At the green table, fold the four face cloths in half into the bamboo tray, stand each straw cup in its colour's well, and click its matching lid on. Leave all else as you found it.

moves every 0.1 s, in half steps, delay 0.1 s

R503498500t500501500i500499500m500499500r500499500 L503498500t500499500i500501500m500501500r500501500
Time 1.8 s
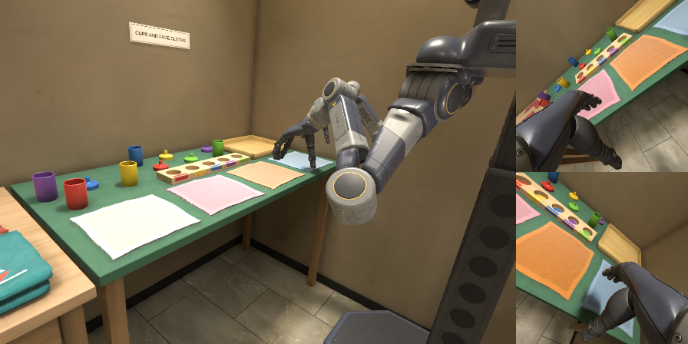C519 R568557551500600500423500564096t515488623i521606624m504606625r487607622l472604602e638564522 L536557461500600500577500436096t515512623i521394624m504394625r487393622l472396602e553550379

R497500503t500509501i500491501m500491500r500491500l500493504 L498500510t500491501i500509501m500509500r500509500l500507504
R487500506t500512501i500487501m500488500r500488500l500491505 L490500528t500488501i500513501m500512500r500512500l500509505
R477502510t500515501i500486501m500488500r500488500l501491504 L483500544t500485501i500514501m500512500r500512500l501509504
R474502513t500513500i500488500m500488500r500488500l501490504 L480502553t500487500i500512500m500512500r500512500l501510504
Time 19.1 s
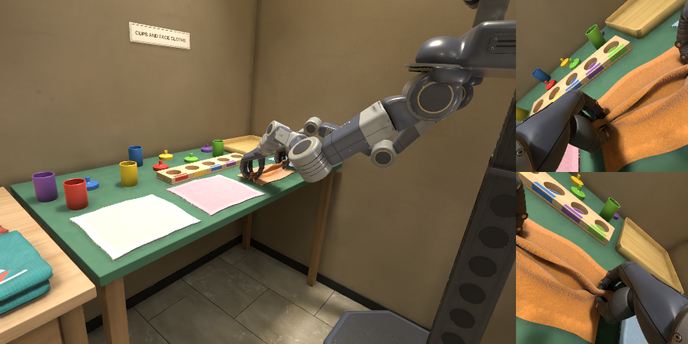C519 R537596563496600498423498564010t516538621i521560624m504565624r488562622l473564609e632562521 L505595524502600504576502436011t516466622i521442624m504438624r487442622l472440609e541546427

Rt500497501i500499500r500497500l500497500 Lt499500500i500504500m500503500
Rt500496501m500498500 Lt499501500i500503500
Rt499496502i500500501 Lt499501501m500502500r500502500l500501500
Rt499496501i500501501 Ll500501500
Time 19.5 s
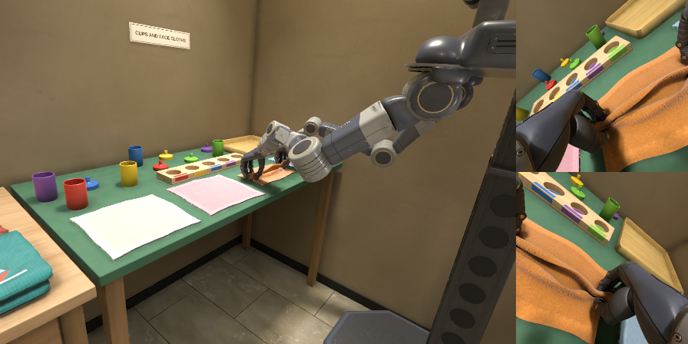C519 R537595563496600498423498564014t516534623i521560624m504564625r488558622l472560609e632562521 L505595524502600505576502436013t516470623i521443625m504440625r487446622l472444609e541546427

Rt500497501r500499500l500499500 Lt499500500i500501500
Rm500498500 Lr500501500l500502500
Rt500498501
Rt500498501
Rt500496501i501503501m500501500r500502501l500502501 Lt500502501i500499501m500499501r500498501l500498500
Rt499483503i501517504m500514503r499516504l498516502 Lt499515503i500483504m500484503r499485504l496486503
Rt500467502i500532503m500529503r499533503l496532499 Lt500532502i500464502m500468503r499461503l497466500
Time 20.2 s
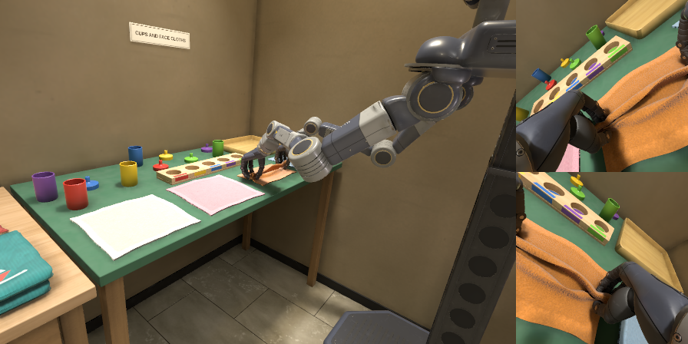C519 R537595563496600498423498564018t515530624i521562625m504565625r488559622l472561610e632562521 L505595524502600505576502436016t515472624i521442626m504439626r487446623l472444610e541546427

Rt500462499i500540498m500534502r500537500l499535494 Lt500536499i499463500m500457500r499451498l501456493
Rt500464495i500534494m500536497r501532496l502523494 Lt501533495i500461494m500463497r501464496l503468491
Rt500473493i500522493m500529495l503513495 Lt500524493i500475493m500472494
Rt500482494i500505498m500525494l502506497 Lt500516494i500491497m500482495r501495498l501494497
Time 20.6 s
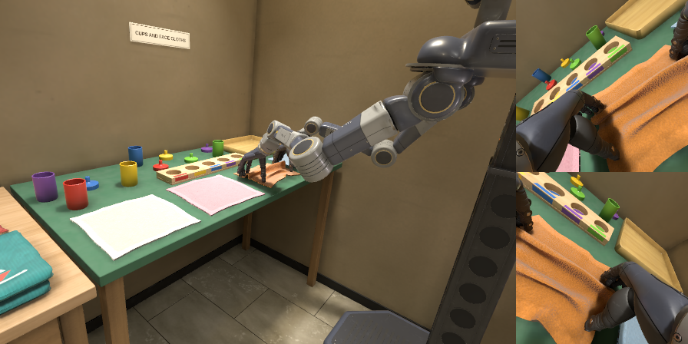C519 R538595563496600498423498564096t515490623i521606624m504599626r488602623l471599605e632562521 L505595524502600504576501436096t515510624i521396625m504396626r486396623l471400604e541546427

Ri500498501m500515495l501504498 Lt500509496i500501500
Rt500503502i500496502l500503498 Lt500498501i500504502
Rt500507503m500501500 Lt500492503m500504501
Rm500491504 Lm500509503
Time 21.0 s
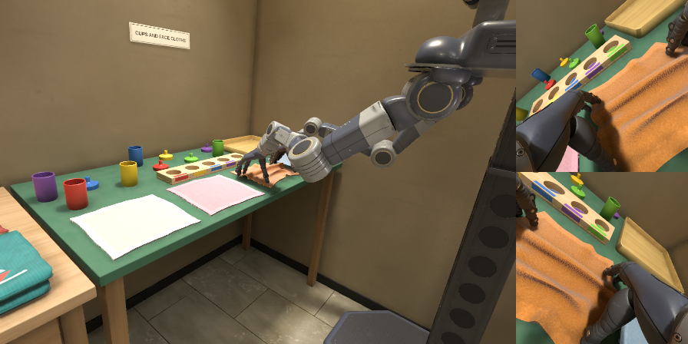C519 R538596563496600498423499564096t515480620i521607624m504619621r488606622l472604603e632562521 L505596524502600504576501436096t515519620i521393624m504383622r487393621l472396602e541546427

Rt500506502m500489504 Lt500495502m500509503
Rm500491503l500500501 Lm500506502
Rt500503501m500493501 Lm500505501
Rt499503501m500494501
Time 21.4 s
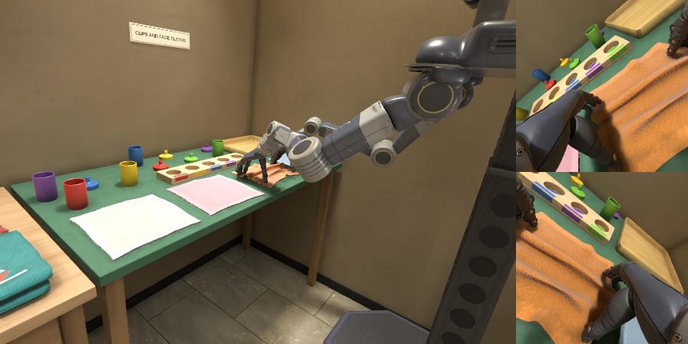C519 R538596563496600498423499564096t515487623i521605625m504610625r488606622l472605602e632562521 L505596524502600504576501436096t515513623i521394624m504391625r487393621l472396602e541546427

Rl500501500 Lm500504501
Rm500496501
Rm500496501
Lt500499500m499503500
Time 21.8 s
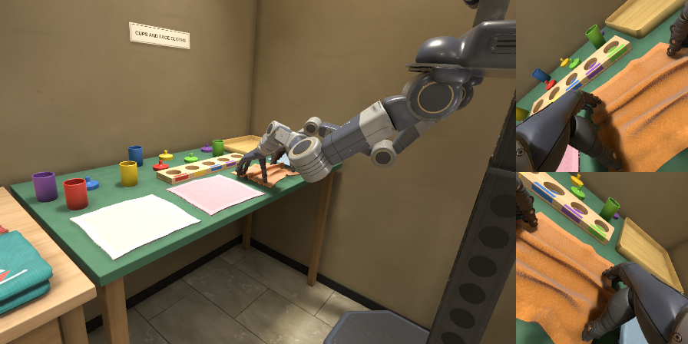C519 R538596563496600498423499564096t515488623i521605625m504607625r488606622l472604602e632562521 L505595524502600504576502435096t515513623i521394624m504393625r487393621l472396602e541546427

Rm500496501
hold
hold
hold
Lt500499500m500502501
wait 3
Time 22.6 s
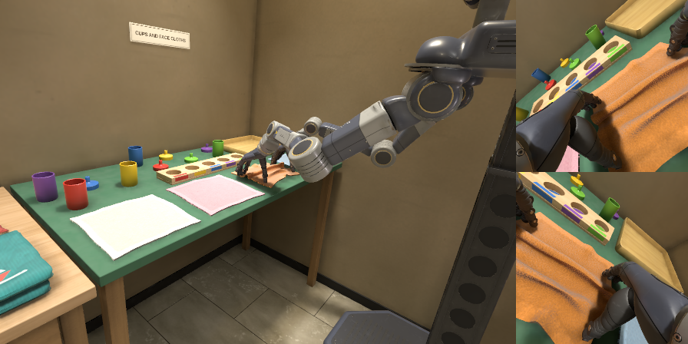C519 R538595563496600498423498564096t515488623i521605625m504606625r488606622l472604602e632562521 L505595524502600504576502435096t515512623i521394624m504394625r487393621l472396602e541546427

Lt500500501
Lt500501500
Rt500502500 Lm501502500
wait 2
Rm499496501
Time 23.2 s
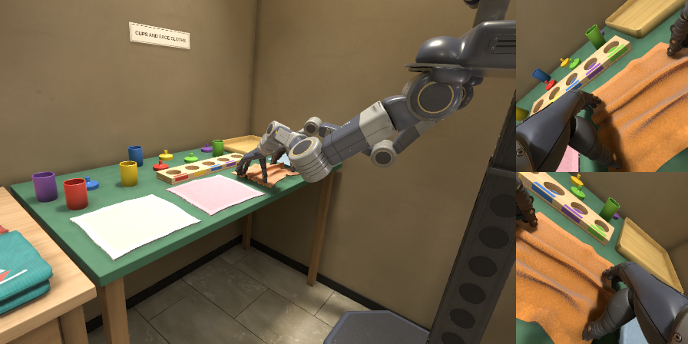C519 R538596563496600498423498564096t515489623i521605625m504606625r488606622l472604602e632562521 L505596524502600504576502436096t515512623i521394624m504394625r487393621l472396602e541546427

Rt500502501
Lt499500500
Rt500503500
hold
Lm500501501
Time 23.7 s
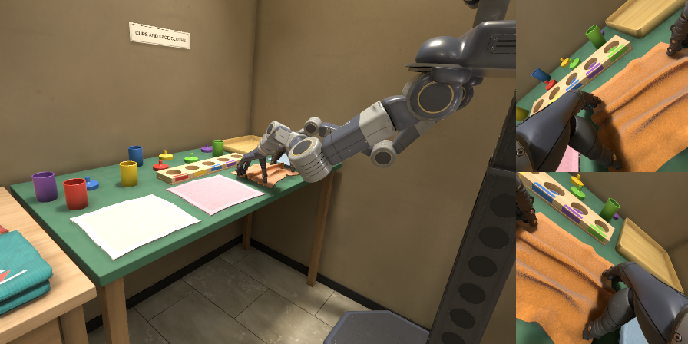C519 R538595563496600498423498564096t515490623i521605625m504606626r488606622l472604602e632562521 L505595524502600504576502436096t515512623i521394624m504394625r487393621l472396602e541546427

hold
Rt501501500m500497500 Lt500500499
Lt500499499
Rt501501501 Lt500500501
hold
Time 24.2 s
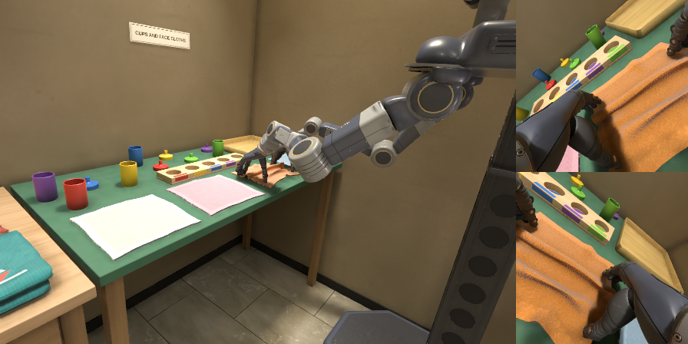C519 R538596563496600498423498564096t515491623i521605625m504606625r488606622l472604602e632562521 L505595524502600504576502436096t515512622i521394624m504394626r487393621l472396602e541546427

Lm500501500
Rm500497501
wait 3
Lm500501500
hold
